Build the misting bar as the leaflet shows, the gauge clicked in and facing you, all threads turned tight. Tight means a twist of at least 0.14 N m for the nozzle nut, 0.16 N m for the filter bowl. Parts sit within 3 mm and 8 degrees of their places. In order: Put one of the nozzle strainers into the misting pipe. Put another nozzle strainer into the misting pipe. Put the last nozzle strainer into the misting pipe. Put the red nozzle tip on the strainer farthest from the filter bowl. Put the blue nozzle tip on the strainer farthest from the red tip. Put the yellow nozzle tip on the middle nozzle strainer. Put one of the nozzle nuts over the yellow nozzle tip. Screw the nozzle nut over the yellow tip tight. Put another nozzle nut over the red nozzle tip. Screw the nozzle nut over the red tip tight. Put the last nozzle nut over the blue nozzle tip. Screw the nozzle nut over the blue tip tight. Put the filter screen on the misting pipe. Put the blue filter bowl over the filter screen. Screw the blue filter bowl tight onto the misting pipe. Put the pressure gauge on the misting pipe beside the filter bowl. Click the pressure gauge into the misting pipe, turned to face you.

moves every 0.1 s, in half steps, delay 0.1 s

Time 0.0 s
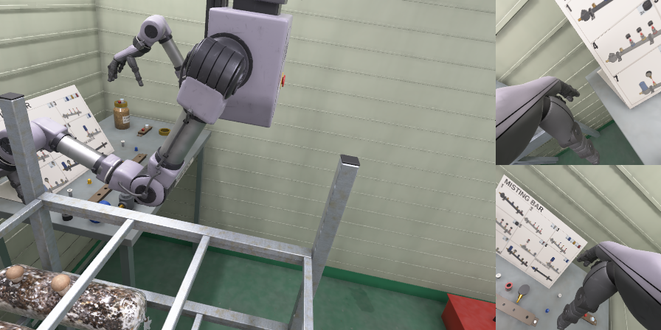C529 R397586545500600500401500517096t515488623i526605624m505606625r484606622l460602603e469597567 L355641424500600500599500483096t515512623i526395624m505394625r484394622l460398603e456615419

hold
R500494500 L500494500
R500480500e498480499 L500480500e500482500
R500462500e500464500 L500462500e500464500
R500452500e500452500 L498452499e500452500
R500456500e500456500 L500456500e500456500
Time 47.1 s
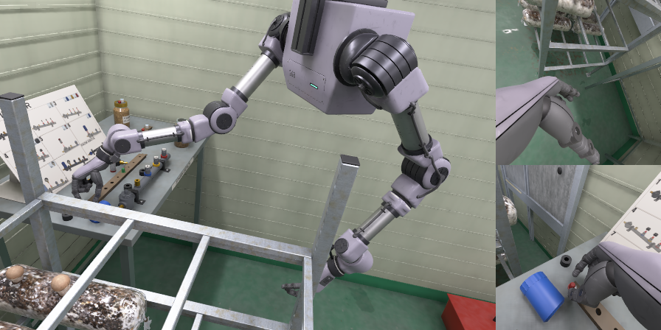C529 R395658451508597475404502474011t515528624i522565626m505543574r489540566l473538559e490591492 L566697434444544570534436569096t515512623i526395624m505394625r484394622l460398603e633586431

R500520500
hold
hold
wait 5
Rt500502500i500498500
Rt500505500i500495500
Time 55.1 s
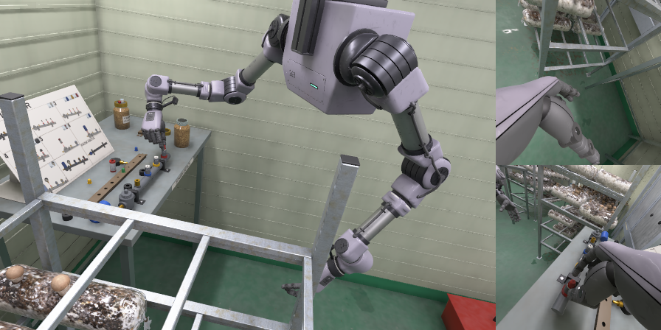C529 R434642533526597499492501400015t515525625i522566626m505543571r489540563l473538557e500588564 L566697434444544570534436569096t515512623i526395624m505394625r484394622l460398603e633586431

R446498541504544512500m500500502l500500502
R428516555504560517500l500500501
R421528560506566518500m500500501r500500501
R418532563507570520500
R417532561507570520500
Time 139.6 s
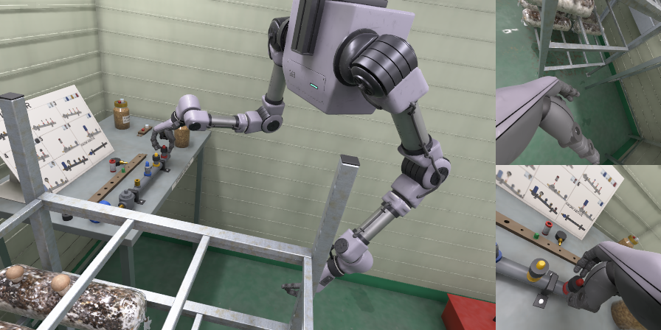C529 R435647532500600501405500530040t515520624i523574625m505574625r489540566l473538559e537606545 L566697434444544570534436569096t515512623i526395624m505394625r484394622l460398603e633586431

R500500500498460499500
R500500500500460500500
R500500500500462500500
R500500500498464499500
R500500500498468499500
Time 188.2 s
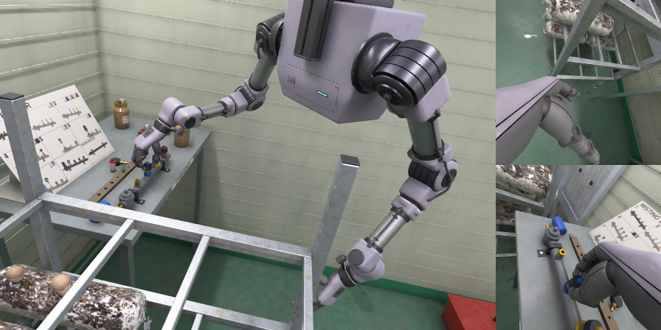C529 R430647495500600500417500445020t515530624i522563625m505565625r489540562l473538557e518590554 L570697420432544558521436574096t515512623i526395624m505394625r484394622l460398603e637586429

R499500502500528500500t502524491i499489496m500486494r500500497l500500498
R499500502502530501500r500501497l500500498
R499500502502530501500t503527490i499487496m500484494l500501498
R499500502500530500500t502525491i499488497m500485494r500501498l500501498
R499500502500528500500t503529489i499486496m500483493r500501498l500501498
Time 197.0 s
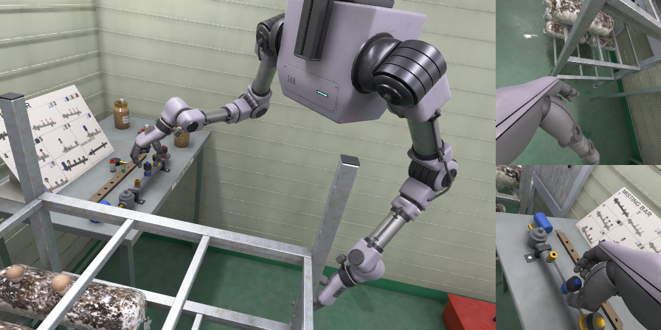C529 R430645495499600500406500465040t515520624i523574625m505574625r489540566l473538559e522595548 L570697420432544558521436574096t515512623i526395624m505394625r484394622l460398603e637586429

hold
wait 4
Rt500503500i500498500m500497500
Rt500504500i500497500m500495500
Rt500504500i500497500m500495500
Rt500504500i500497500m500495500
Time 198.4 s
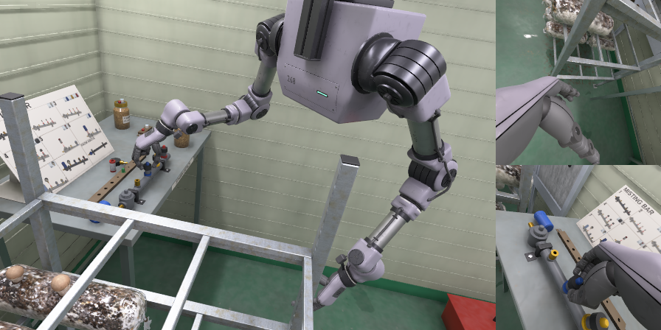C529 R430646496500600500406500465026t515526624i522568625m505565626r489540566l473538559e522595548 L570697420432544558522436574096t515512623i526395624m505394625r484394622l460398603e637586429

Rt500499500i500496500
Ri499495500
Rt500508498i500497499m500496499
Rt502522494i499491497m500491497r500500498l500500498
Rt502524492i499490496m500490496r500500497
R500500500500506500500t503524492i499488496m500490496l500500497
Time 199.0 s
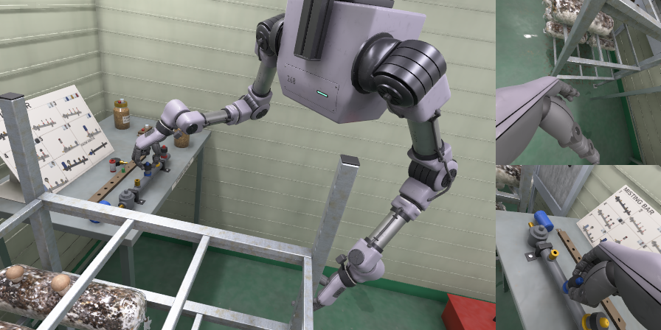C529 R430647496500600500406500465020t515530624i522565625m505565625r489540565l473538558e522595548 L570697420432544558521436574096t515512623i526395624m505394625r484394622l460398603e637586429

R498500499500518500500t503524491i499487496m500489496r500500497
R498500499500526500500r500500497l500500498
R498500499500530500500t504528489i499486495m500487495l500500498
R499500502500530500500t506531487i499485495m500485494r500500497l500500498
R499500502500530500500t508534485i499484494m500483493l500500498
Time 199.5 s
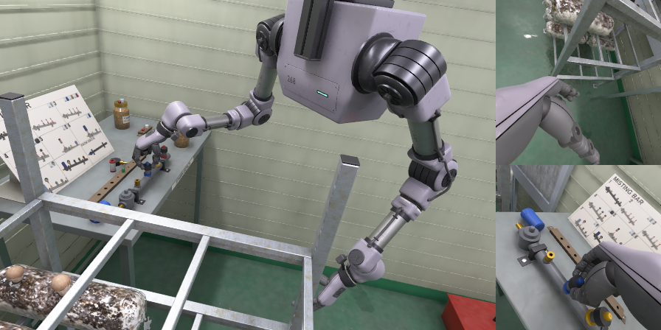C529 R430647495500600500401500483020t511530624i522564625m505565625r489540560l473538555e524599542 L570697420432544558521436574096t515512623i526395624m505394625r484394622l460398603e637586429

R499500502500524500500r500501497l500501498
R499500502502518501500t510534484l500501498
R499500502502514501500m500483492r500501498l500501498
R500500500500500500500
Rt511534485r500501499l500501499
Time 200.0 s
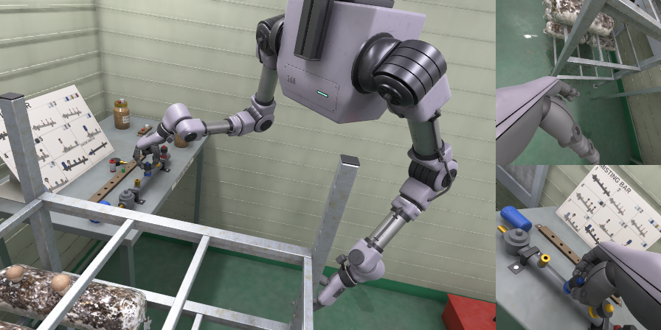C529 R430647495500600500400500499019t511531624i522564625m505566625r488541557l473539552e527602535 L570697420432544558521436574096t515512623i526395624m505394625r484394622l460398603e637586429

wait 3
Rt510531487i499485495m500484493r500501500
Rt505515496i499493498m500493497
Rt499500500i500501500m500499500r500499500
Rt500499500m500501500r500499500
Ri500501500
R500500500500500500500t501500500i500501500m500501500
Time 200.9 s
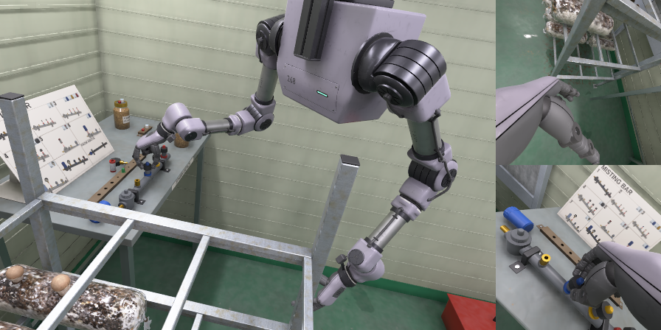C529 R430646495500600500400500497024t511528624i522566625m505567625r488542556l472540551e526602536 L570697420432544558522436574096t515512623i526395624m505394625r484394622l460398603e637586429

Rt501499500i500502500m500501500
R500498500t501494500i501506500m500506500r500500502l500499501
R500484500t503489500i501510500m500509500r500499505l500499504
R497466503t503492500i501507500m500507500r500498506l500499504
R481450509t502496500i500503500m500502500r500498506l500499505
R461448516500502500500t501500500i500499500m500499500r500499505l500499504
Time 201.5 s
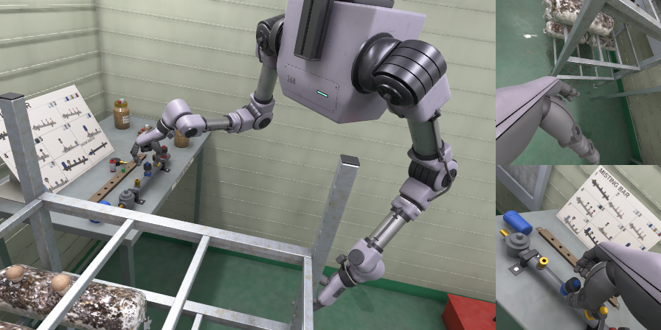C529 R429642496500600499400500497042t514519624i523575625m505576625r489540561l473538555e525601538 L570697420432544558522436574096t515512623i526395624m505394625r484394622l460398603e637586429

R430474527m500498500l500499504
R404508538r500500502
R393528545500502500500
R394532543r500500501
R402530539502502501500
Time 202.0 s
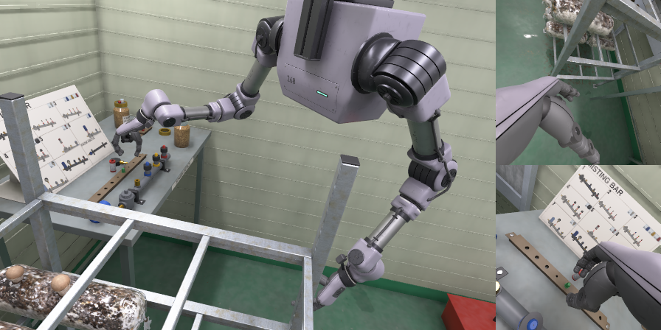C529 R408641504500600499400500498040t515519624i523574625m505574625r489540565l473537559e507595543 L570697420432544558522436574096t515512623i526395624m505394625r484394622l460398603e637586429

R412528535502502501500
R443532524
R474534511
R495526502
hold
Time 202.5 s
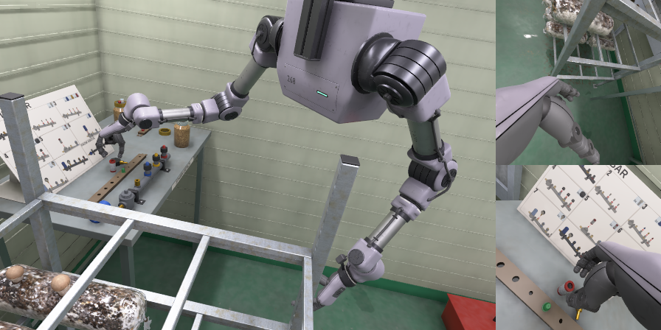C529 R392649511501600500400501499040t515519624i523574625m505574625r489540566l473537559e495595536 L570697420432544558521436574096t515512623i526395624m505394625r484394622l460398603e637586429

hold
hold
hold
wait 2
R500516500
R500530500
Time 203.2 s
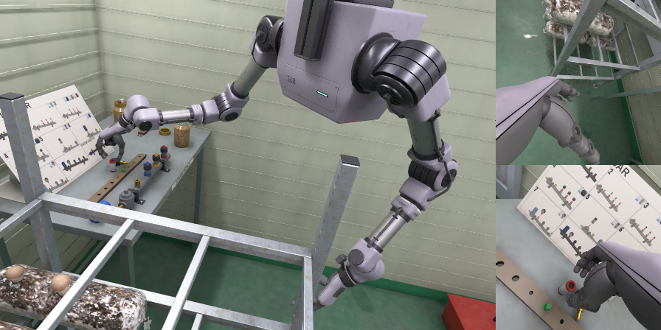C529 R392649511500600500400500499040t515519624i523574625m505574625r489540566l473537559e495596535 L570697420432544558522436574096t515512623i526395624m505394625r484394622l460398603e637586429

R501534498
R501530498500502500500
R500518500
R500508500
hold
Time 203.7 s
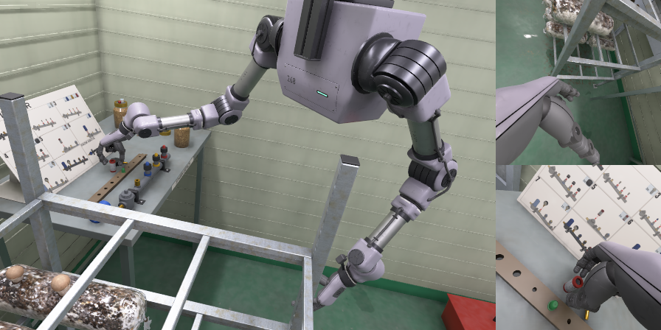C529 R392656511500600500400500500040t515519624i523574625m505574625r489540566l473537559e495598531 L570697420432544558521436574096t515512623i526395624m505394625r484394622l460398603e637586429

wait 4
Rt500503500i500498500m500497500
Rt500505500i500496500m500495500
hold
Rt500504500i500496500m500495500
Rt500504500i500496500m500495500
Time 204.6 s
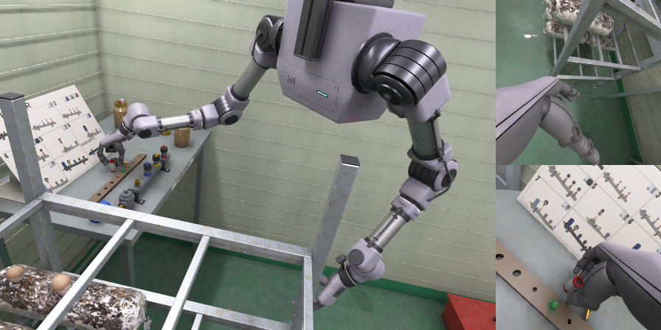C529 R392656511500600500400500500032t515523624i523571625m505570625r489540566l473537559e495598531 L570697420432544558522436574096t515512623i526395624m505394625r484394622l460398603e637586429

Ri500496500
Rt500504500i500496500m500495500
Rt500504500i500496500m500495500
Rt500504500i500496500m500495500
Rt500504500i500496500m500495500
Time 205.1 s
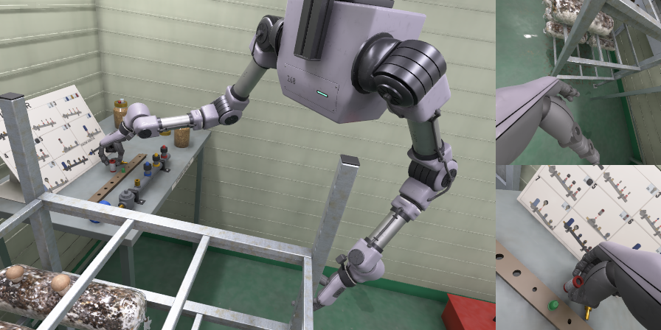C529 R392656511500600500400500500021t515528624i522565625m505563625r489540566l473537559e495598531 L570697420432544558522436574096t515512623i526395624m505394625r484394622l460398603e637586429

Rt500501500i500496500m500498500
Rt500499500i500496500m500501500
Ri500496501
Ri500496500
Rt501506499i500499499m500497499
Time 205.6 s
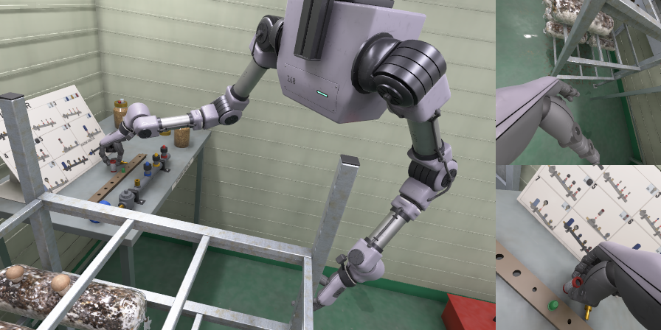C529 R392656511500600500400500500017t515528625i522560626m505561625r489540566l473537559e495598531 L570697420432544558522436574096t515512623i526395624m505394625r484394622l460398603e637586429

Rt501508499m500496499r500500497l500500498
R500492500t501507499
R500478500t500505499i500498499r500500497l500500497
R506466490500496500500t500505498i500497499m500495498r500500497
R517462470500488500500t500506498i500496499r500500497l500500498
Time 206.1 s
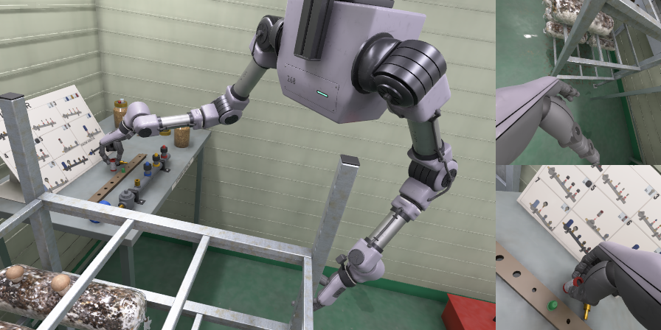C529 R392654511500600500400500500014t515531625i522560625m505560626r489540563l473537557e495597532 L570697420432544558522436574096t515512623i526395624m505394625r484394622l460398603e637586429

R531462446500476500500l500500498
R545466423500466500500r500501498l500500498
R554470412498462499500t500507498r500501498l500501498
R557470404498460499500t500508498m500495498r500501498l500501498
R554470405499460497500t500509498r500501498l500501498
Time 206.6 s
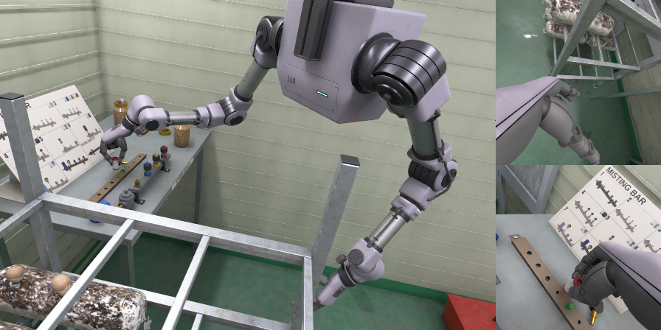C529 R401645496500600500403500478014t515531624i521559625m505560625r488541559l473538554e501599532 L570697420432544558521436574096t515512623i526395624m505394625r484394622l460398603e637586429

R555470404501458498500t500510498m500494498r500501498l500501498
R555470404498458499500r500501498
R557470404498458499500r500501498l500501499
R553472409498462499500
R548472414498464499500
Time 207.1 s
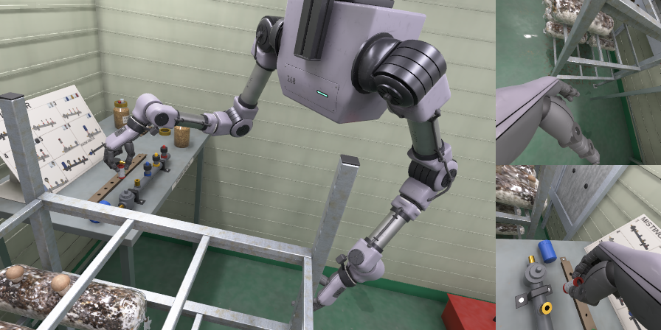C529 R415637471500600500417500444013t515532624i521559625m505560626r488542556l472539552e507605520 L570697420432544558521436574096t515512623i526395624m505394625r484394622l460398603e637586429

R537488435501472498500
R520510467501484498500
R507520488t500507498m500494497l500501499
R501514498t500506498i500498499r500500501l500501500
hold
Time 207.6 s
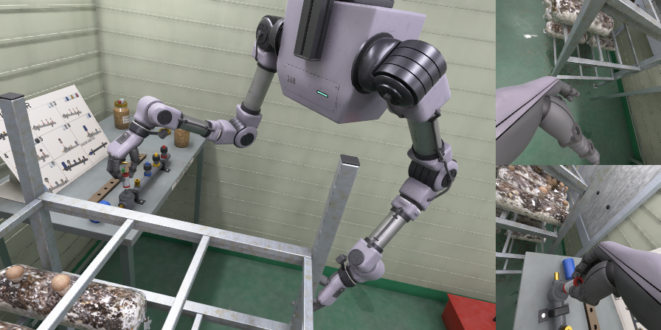C529 R423636458500600500430500429013t515532624i521559625m505560626r488543556l472540551e510608508 L570697420432544558521436574096t515512623i526395624m505394625r484394622l460398603e637586429

Ri500499500m500495498l500500501
Rr500500501l500499501
R500500500
hold
hold
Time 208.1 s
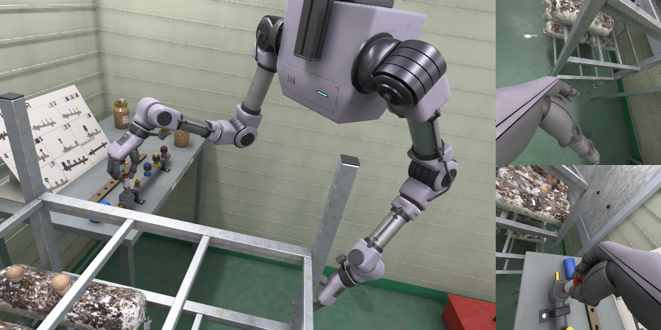C529 R423637457500600500430500429014t515531624i522559625m505560625r488543557l472540552e510608507 L570697420432544558522436574096t515512623i526395624m505394625r484394622l460398603e637586429

R500502500
R501504498502500501500
R501506498503500503500
R499506497503500503500
R500506500504500502500
R500506500
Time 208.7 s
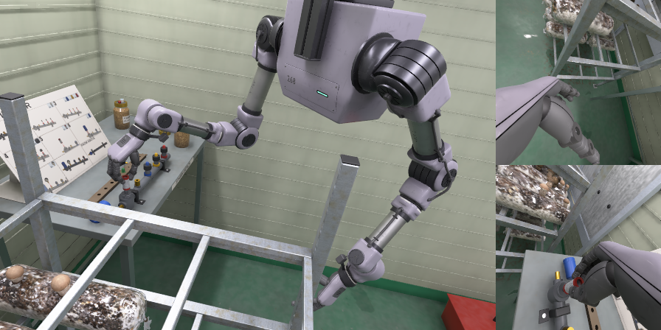C529 R423638457499600502430500429014t515531624i522559625m505560625r488543557l472539552e511609506 L570697420432544558521436574096t515512623i526395624m505394625r484394622l460398603e637586429

R500506500
hold
R500502500
R500500500
hold
hold
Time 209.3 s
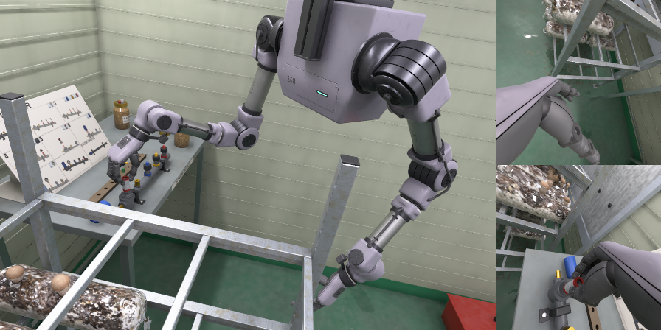C529 R423639457499600503430501429014t515531624i521559625m505560625r488543557l472539552e512609505 L570697420432544558522436574096t515512623i526395624m505394625r484394622l460398603e637586429

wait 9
R500498500
R501494498
R499494497
R498498495
R500500500
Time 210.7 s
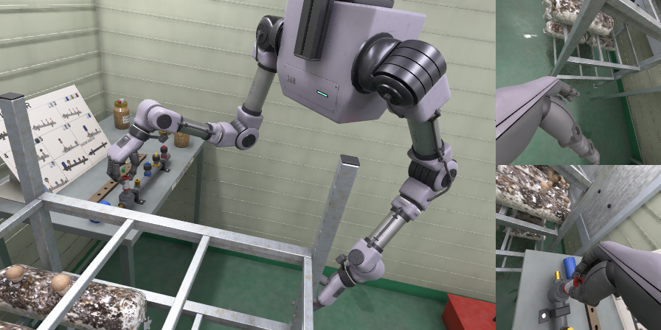C529 R423638457499600503430501429014t515531624i522559625m505560625r488543557l472539552e511609505 L570697420432544558522436574096t515512623i526395624m505394625r484394622l460398603e637586429

R500500500
hold
hold
hold
hold
hold
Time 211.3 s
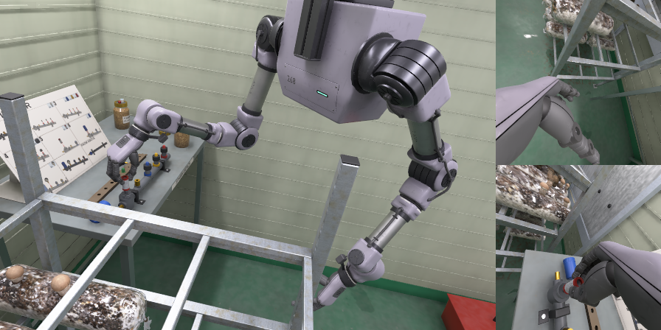C529 R423638457499600503430501429014t515531624i521559625m505560625r488543557l472539552e511609505 L570697420432544558522436574096t515512623i526395624m505394625r484394622l460398603e637586429

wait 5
R500498500
R500494500
hold
R503500499
R504504500
R504506500
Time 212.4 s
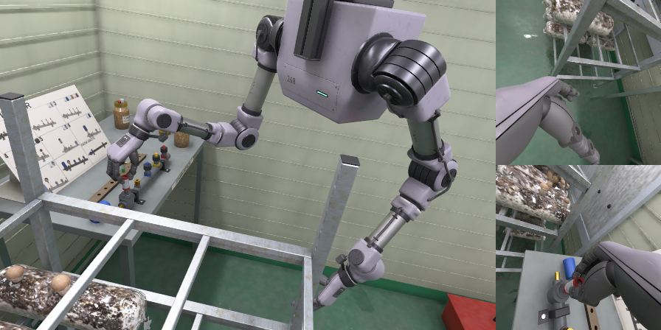C529 R423637457499600503430501429014t515531624i521559625m505560625r488543557l472539552e511609504 L570697420432544558522436574096t515512623i526395624m505394625r484394622l460398603e637586429

R500504500
R500504500
hold
R500502500
R500502500
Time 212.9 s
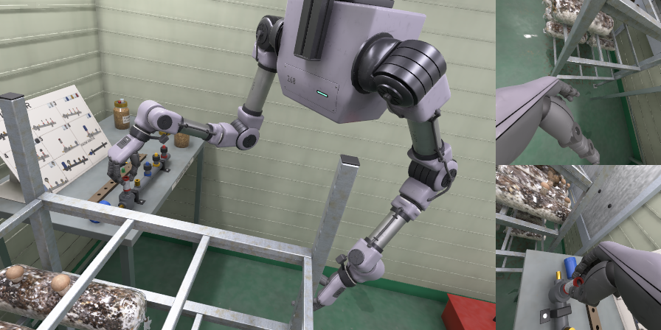C529 R424638457499600503430501429014t515531624i522559625m505560625r488543557l472539552e512609504 L570697420432544558522436574096t515512623i526395624m505394625r484394622l460398603e637586429

R500502500
R500502500
R500502500
R500500500
hold
hold
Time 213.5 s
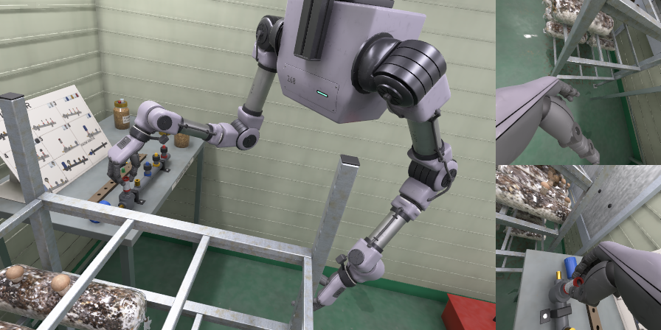C529 R424639457499600503430501429014t515531624i521559625m505560625r488543557l472539552e512609504 L570697420432544558522436574096t515512623i526395624m505394625r484394622l460398603e637586429

hold
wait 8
R500498500
R500496500
R499494502
R500494504
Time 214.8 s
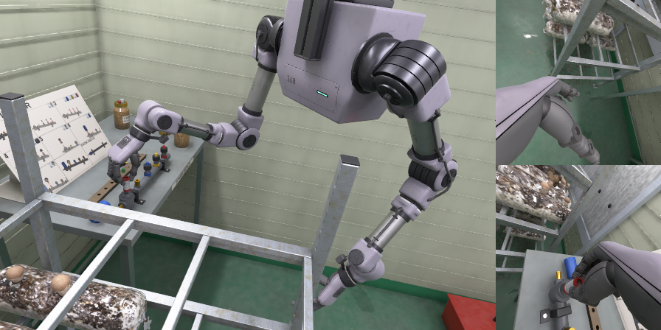C529 R424638457499600503430501429014t515531624i521559625m505560625r488543557l472539552e512609504 L570697420432544558522436574096t515512623i526395624m505394625r484394622l460398603e637586429

R501498503
R502504501
R500506500
hold
R500502500
